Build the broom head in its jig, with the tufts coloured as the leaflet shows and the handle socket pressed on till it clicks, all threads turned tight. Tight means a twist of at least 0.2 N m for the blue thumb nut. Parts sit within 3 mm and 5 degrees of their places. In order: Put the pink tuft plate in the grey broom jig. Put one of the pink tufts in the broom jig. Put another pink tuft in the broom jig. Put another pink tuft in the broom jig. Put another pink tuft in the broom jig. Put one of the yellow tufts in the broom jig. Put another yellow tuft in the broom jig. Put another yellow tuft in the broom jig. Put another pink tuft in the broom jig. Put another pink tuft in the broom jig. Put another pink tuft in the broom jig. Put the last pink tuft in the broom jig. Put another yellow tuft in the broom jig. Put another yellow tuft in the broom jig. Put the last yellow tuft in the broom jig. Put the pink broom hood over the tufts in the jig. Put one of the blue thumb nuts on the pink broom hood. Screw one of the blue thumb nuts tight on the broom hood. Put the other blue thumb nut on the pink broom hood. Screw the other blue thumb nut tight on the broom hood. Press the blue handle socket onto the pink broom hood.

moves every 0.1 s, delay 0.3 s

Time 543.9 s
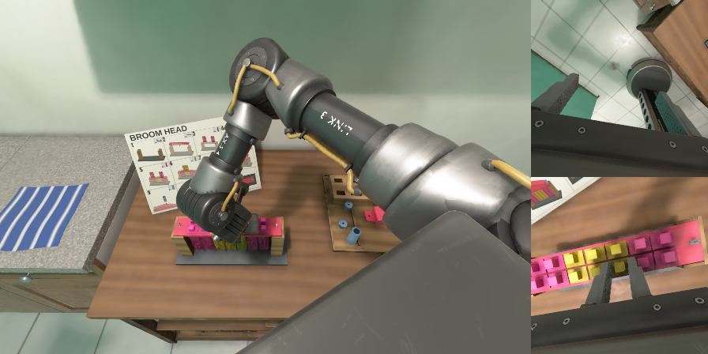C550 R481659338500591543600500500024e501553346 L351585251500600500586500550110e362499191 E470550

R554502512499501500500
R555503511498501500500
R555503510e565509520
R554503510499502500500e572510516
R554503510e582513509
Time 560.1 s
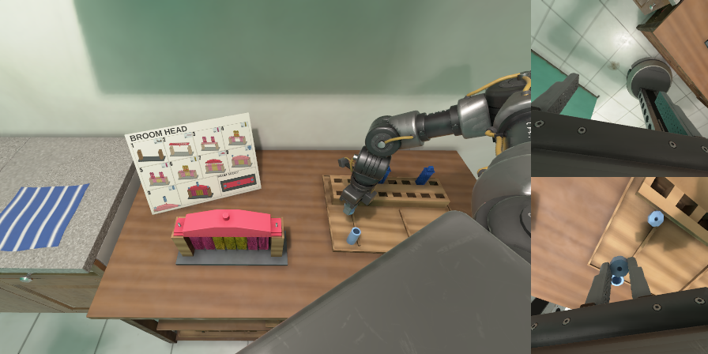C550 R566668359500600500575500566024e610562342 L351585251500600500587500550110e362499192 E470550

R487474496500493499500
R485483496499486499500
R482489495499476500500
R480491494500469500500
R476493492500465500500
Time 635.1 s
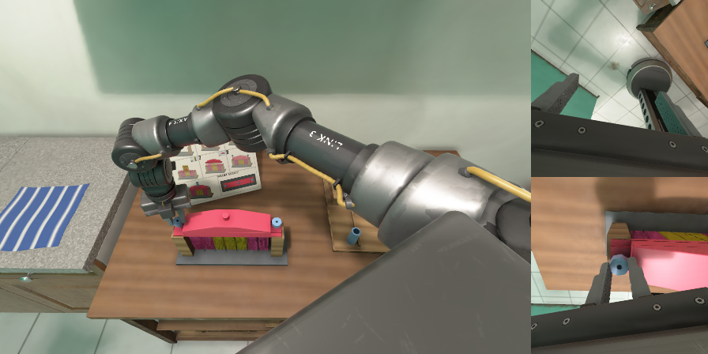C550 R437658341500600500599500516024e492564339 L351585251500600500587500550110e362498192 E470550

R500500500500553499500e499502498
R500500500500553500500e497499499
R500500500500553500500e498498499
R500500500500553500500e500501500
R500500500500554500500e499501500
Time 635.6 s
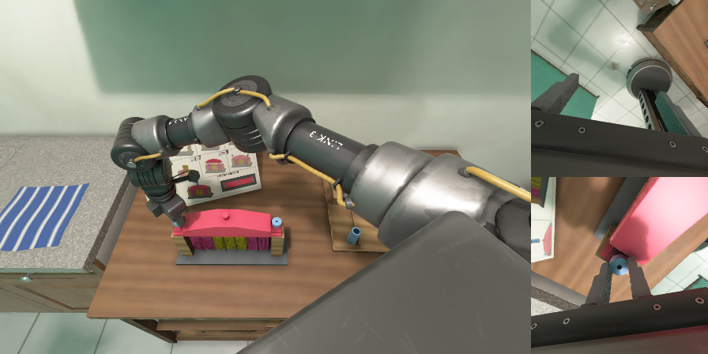C550 R437658341500600500567500426024e492565339 L351585251500600500587500550110e362499192 E470550

R500500500500554500500e500499500
R500500500500554500500e501501500
R500500500500553500500e500501500
R500500500500550500510
R500500500500532500508
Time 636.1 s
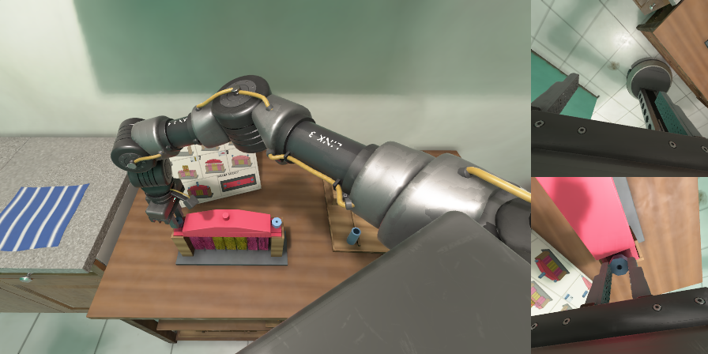C550 R437658341500600500475500403024e492565338 L351585251500600500587500550110e362498192 E470550

hold
hold
R500500500500496500500
R500500500500478500500e499492500
R500500500500458500500
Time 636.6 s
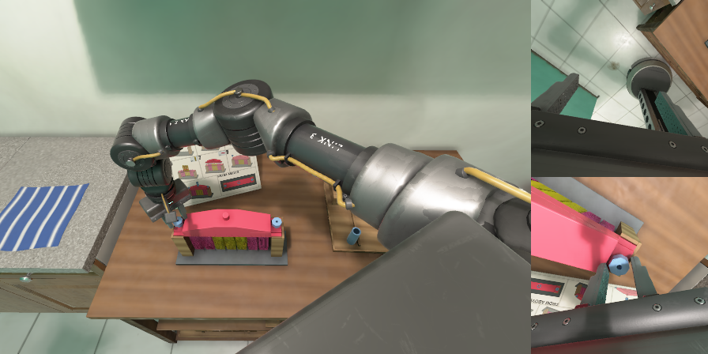C550 R437658341500600500426500433032e493566338 L351585251500600500586500550110e362498192 E470550

R501499499500448500500
R501499500500446500500
R500500500500447500500e496484497
R500500500500447500500
R500500500500447500500
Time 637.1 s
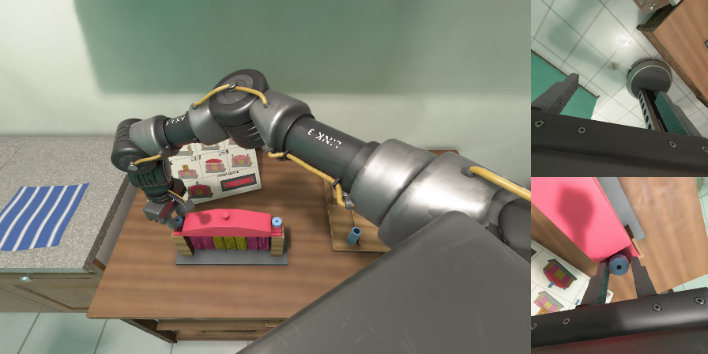C550 R437657341500600500479500402032e492562338 L351585251500600500586500550110e363498192 E470550

R501500500500446500500e497491499
R501499500500446500500e500495500
R500499500500447500500e500500500
R500500500500447500500e499501500
R500500500500446500500e499501500
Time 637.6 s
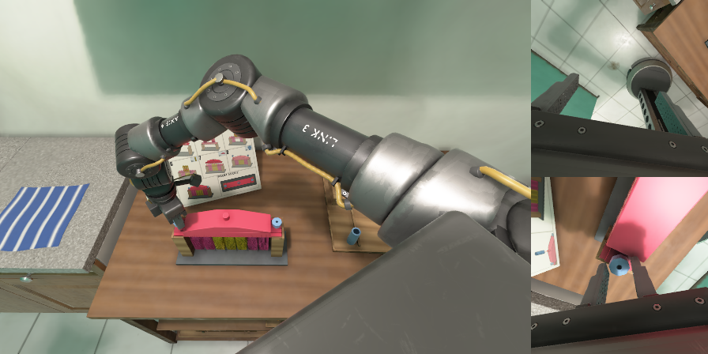C550 R437658341500600500571500429032e489556337 L351585251500600500586500550110e362498192 E470550

R500500500500447500500e499500500
R500500500500447500500e501498499
R501500500500447500500e500498500
R500499500500447500500e501500500
R500499500500446500500e501503501
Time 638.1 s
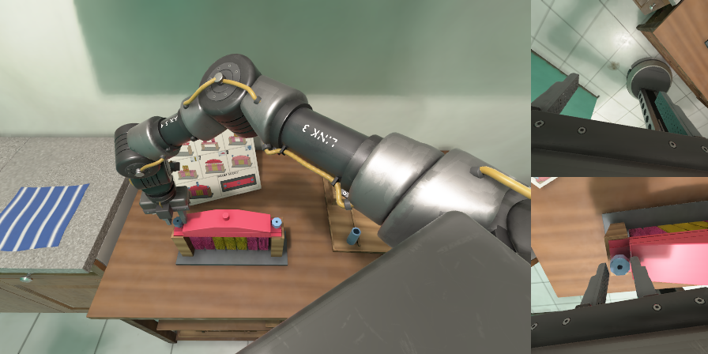C550 R437658341500600500598500521032e489556337 L351585251500600500586500550110e362499192 E470550

R500500500500446500500e501501500
R501500500500446500500e500498500
R501500500500446500500e500498500
R500500500500447500500e499500500
R500500500500447500500e499500500
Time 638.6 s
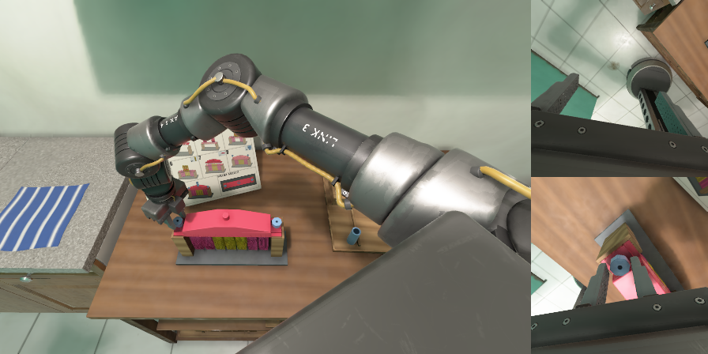C550 R437658341500600500535500594032e489556337 L351585251500600500586500550110e362499192 E470550

R500499500500446500500e500499500
R500499500500450500500e499498500
R500500500500469500500
hold
hold
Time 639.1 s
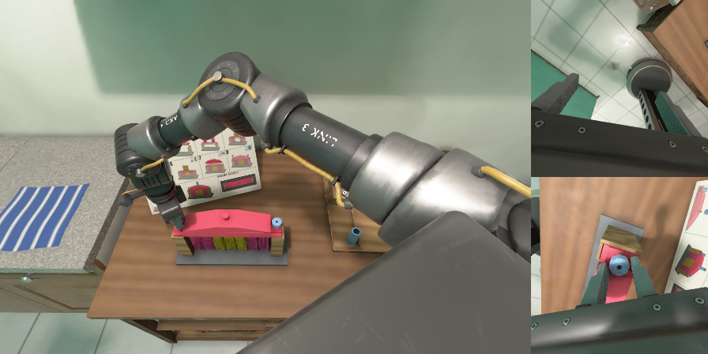C550 R437658341500600500440500580032e489555337 L351585251500600500587500550110e362499192 E470550

hold
R500500500500502500500
R501500500499504500500
R501500500499504500500
R500499500500504500500
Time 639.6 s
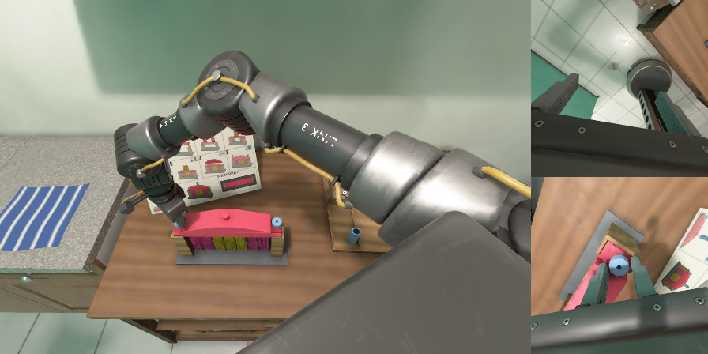C550 R437658341500600500427500568032e489555337 L351585251500600500586500550110e362499192 E470550

hold
hold
R501500500
R501500500500500500468
hold
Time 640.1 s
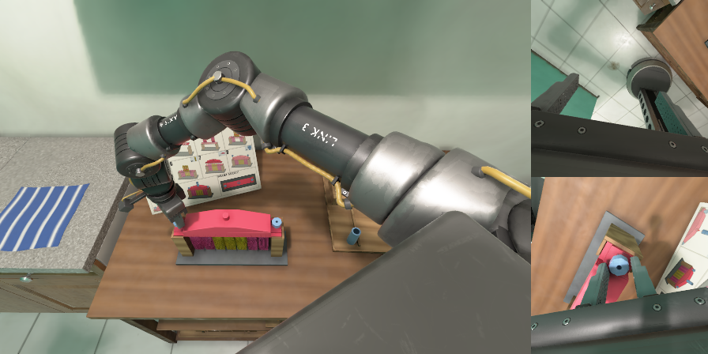C550 R436657341500600500431500572032e489555337 L351585251500600500587500550110e362499192 E470550

hold
hold
R500500500500512500500
R500500500500533500500
R500500500500548500500
R500500500500552500500
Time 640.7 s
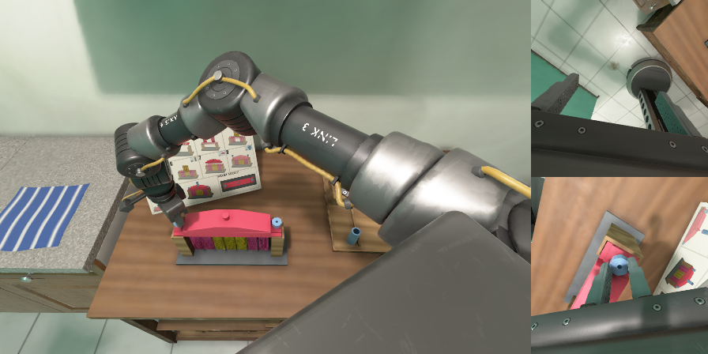C550 R437657341500600500431500572024e489555337 L351585251500600500587500550110e362499192 E470550

R500500500500553500500
R500500500500553500500
R500500500500553500500
R500500500500553500500e504508501
R500500500500553500500e501503500
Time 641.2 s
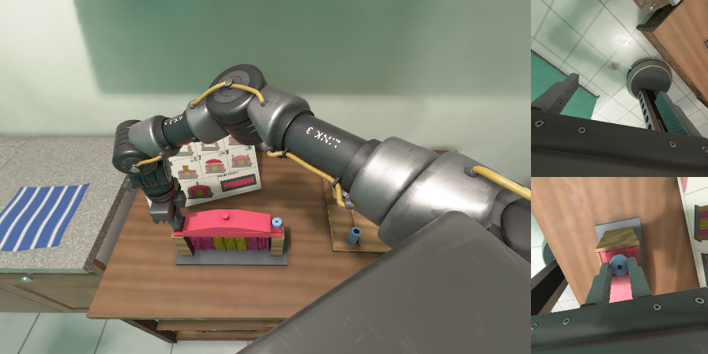C550 R437658341500600500506500600024e491561338 L351585251500600500587500550110e362499192 E470550

R500500500500553500500e501501500
R500500499500553500500e500499500
R500500499501553500500e500500500
R500500500500553500500e500501500
R500500500500554500500e501500500
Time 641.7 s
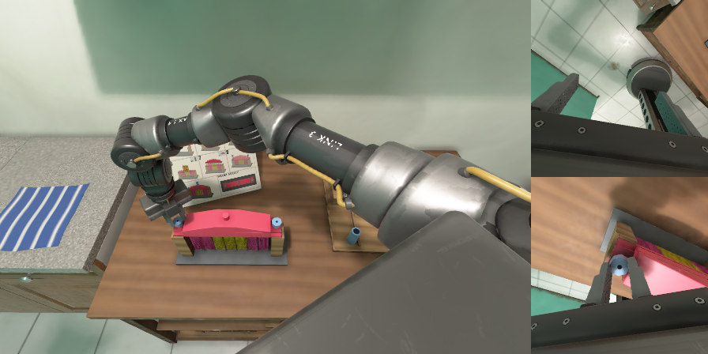C550 R437658341500600500586500550024e492565338 L351585251500600500587500550110e362499192 E470550

R500500500500553500500e500498500
R500500500500553500500e500501500
R500500500500553500500e501501500
R500500500500553500500e500499500
R500501500500554500500e498501499
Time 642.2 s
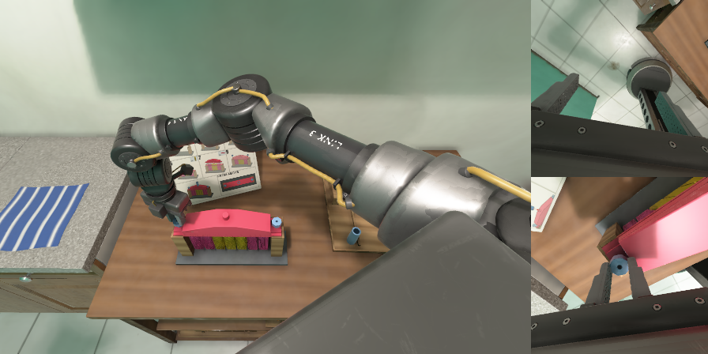C550 R437657341500600500589500455024e492564339 L351585251500600500586500550110e362498192 E470550

R500501500500554500500e498501499
R500501500500542500500
R500501500500520500500
R500501500500506500500
hold
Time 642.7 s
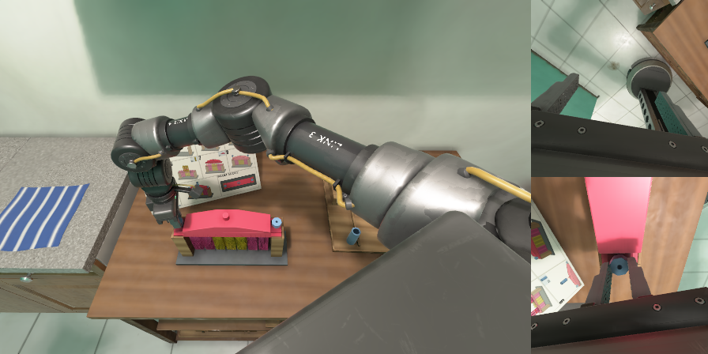C550 R437658341500600500511500401024e492565338 L351585251500600500587500550110e362499192 E470550

hold
R500500500500508500500e500498500
R500500500500515500500e499496500
R500500500500512500500
hold
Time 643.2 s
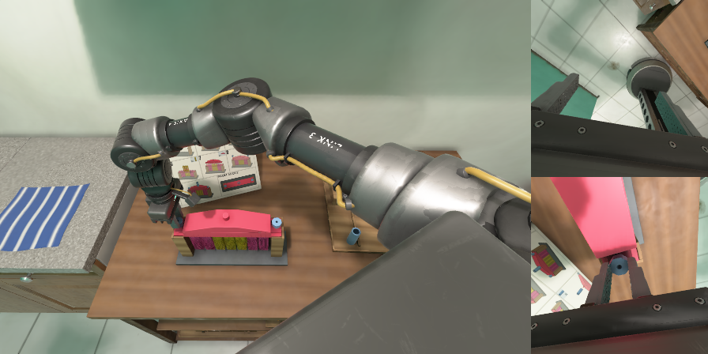C550 R437658341500600500493500400024e492566338 L351586251500600500586500550110e362499192 E470550

hold
R500500500500501500510
R500500500500501500508
hold
hold
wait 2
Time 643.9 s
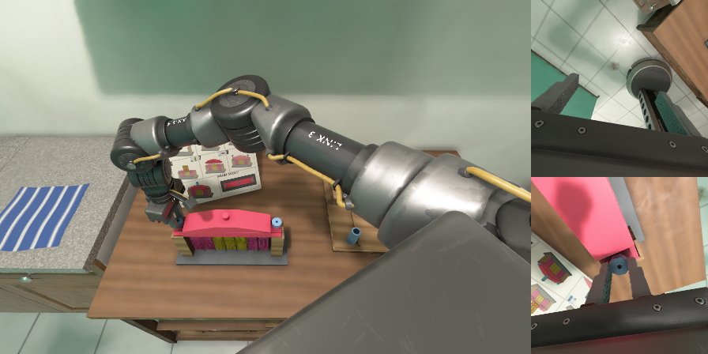C550 R437658341500600500480500402024e492565338 L351585251500600500586500550110e362499192 E470550

R500499500
R500492500
R501483500e502484504
R505471500e506471508
R510464500500499500518e512465511
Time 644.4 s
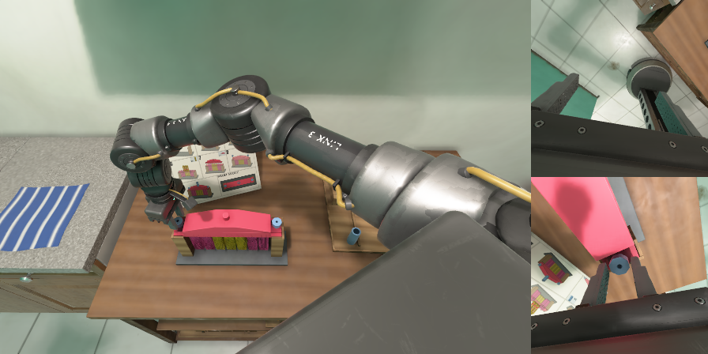C550 R437656341500600500479500402032e492564338 L351585251500600500587500550110e362499192 E470550

R524472501500493500500e522472520
R538487502499487500500e534483525
R548495503499483500500
R555500503499482500500
R558502503500481500500
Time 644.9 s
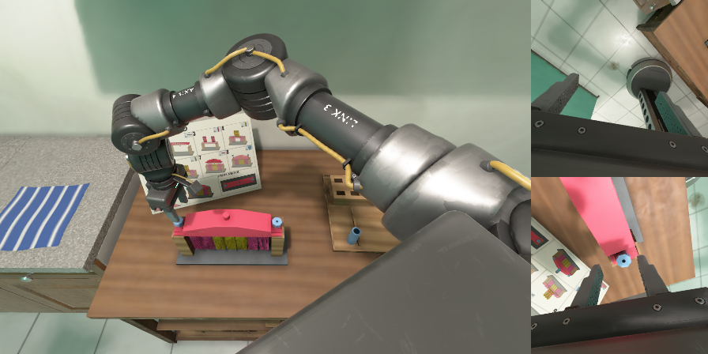C550 R444643341500600501486501401050e498551344 L351585251500600500586500550110e363499192 E470550

R558501502500481500500
R557500502500482499500
R557501502499482499500e548494512
R557501502499482499500e550492510
R557501502500482500500
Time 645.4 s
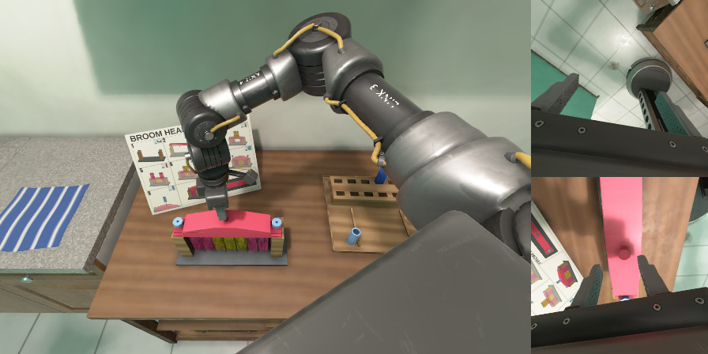C550 R473644342499600501520501402050e523548357 L351586251500600500587500550110e362499192 E470550

R557501502500482500500
R557501502500482499500
R557501503500482499500
R556501503500482500500e558497493
R556501502500482500500e559498489
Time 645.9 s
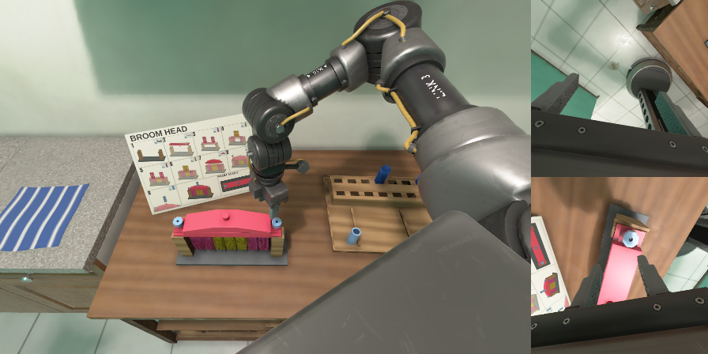C550 R507644344500600500554501416050e557546362 L351585251500600500587500550110e362499191 E470550

R557501502500481499500
R557504502500480499500
R555509502500481500500
R553517502500488500500e557519472
R549525502
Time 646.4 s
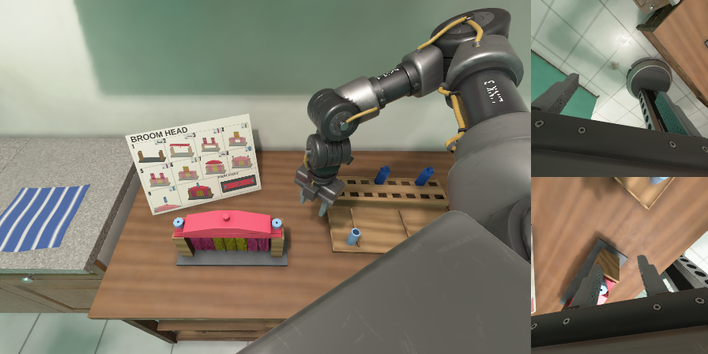C550 R537646345500600500580500440050e589547355 L351587251500600500586500550110e362499192 E470550

R546532502500499499500
R542535502e531519475
R536537501
R528535502
R519533501
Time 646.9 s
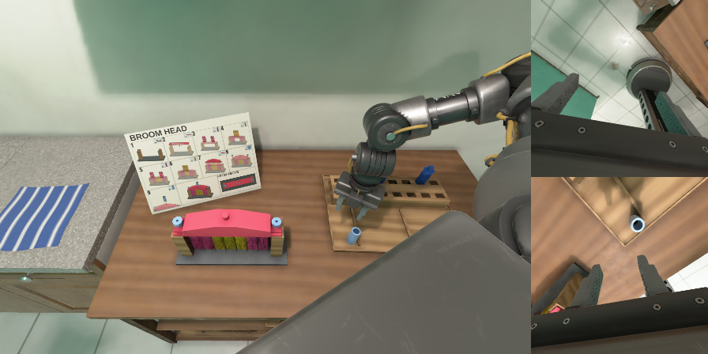C550 R561657346500600500586500449050e610554343 L351585251500600500587500550110e362498192 E470550

R512531500
R505524500
R501516501
R500507500
R500502499
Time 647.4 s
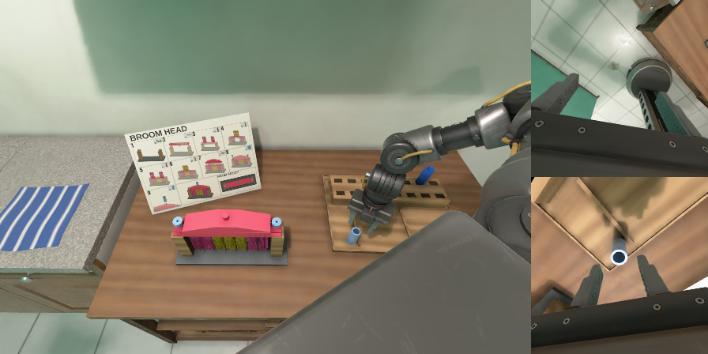C550 R573675347500600500586500449050e616562337 L351585251500600500587500550110e362499192 E470550

hold
hold
hold
hold
hold
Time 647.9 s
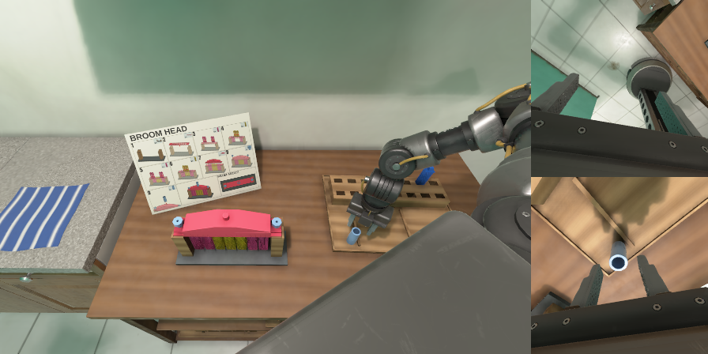C550 R573678347500600500586500449050e615564338 L351585251500600500586500550110e362499192 E470550

R499499501
hold
R500500500
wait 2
R499507499
R498515498
R498522498
R499526499
